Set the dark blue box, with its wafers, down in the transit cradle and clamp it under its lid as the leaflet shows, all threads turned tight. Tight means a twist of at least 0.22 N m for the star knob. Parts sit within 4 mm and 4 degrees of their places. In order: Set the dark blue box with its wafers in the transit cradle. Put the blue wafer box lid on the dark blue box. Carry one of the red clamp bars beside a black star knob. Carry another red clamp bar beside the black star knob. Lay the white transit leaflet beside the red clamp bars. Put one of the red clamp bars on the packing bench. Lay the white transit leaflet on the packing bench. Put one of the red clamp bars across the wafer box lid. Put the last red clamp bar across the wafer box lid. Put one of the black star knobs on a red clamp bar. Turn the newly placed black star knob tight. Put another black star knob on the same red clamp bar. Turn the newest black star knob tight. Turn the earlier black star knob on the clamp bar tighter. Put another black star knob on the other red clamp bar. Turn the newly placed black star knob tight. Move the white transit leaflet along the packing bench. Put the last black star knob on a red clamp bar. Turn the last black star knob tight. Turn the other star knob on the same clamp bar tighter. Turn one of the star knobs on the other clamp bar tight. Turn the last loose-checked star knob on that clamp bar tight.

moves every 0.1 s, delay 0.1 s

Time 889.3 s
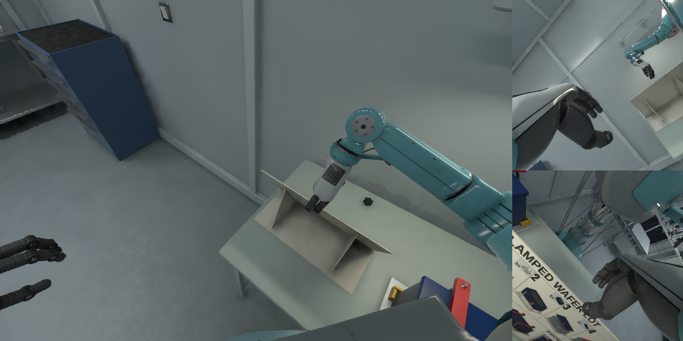C548 R534618334500596529445524420042t515518624i521575626m504575626e597579298 L411594271536576554463564433040t515480624i522426625m504426625e415596172 E483548

E371501
E392501
E424501
hold
hold
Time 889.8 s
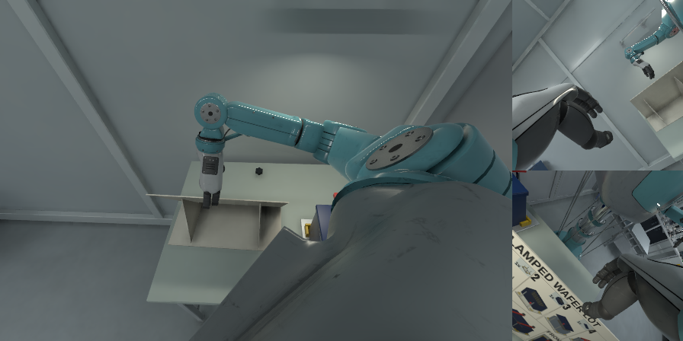C548 R468618334483596524499524403042t515518624i521575626m504575626e541579340 L402594213499576564507564424040t515480624i522426625m504426625e461596134 E448549

hold
hold
hold
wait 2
R500508502500501500500
R501516505
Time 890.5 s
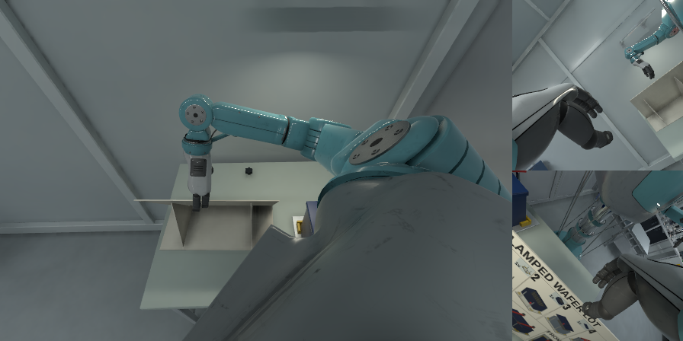C548 R464618333482596523503524403042t515518624i521575626m504575626e537579342 L403594209497576564510564424040t515480624i522426625m504426625e465596133 E446549

R501524508500501500500
R500528509t500503501i500496500m500497500
R500529509t500505501i500495500m500494500
R500526509t500505500i500494500
R499520508t500506500i500494500m500494500
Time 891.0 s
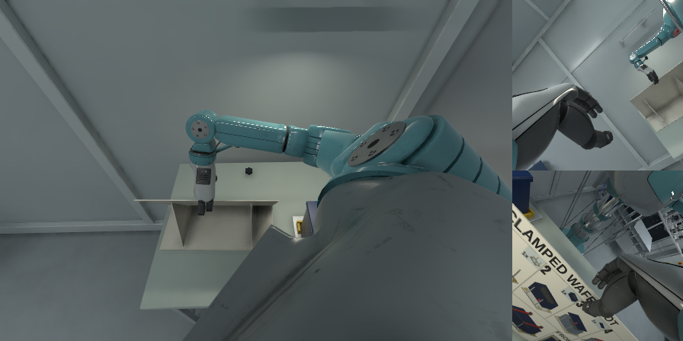C548 R464632338483596523501524403035t515521625i521571626m504572626e538582340 L403594209497576564510564424040t515480624i522426625m504426625e465596132 E446549

R499513505t500502499i500498499m500499499
R499507502t500508498i500495498m500497499
R500502501t500502500i500498500m500497500
Rt500504499i500497500m500498500
Rt501510498i500494499m500497499
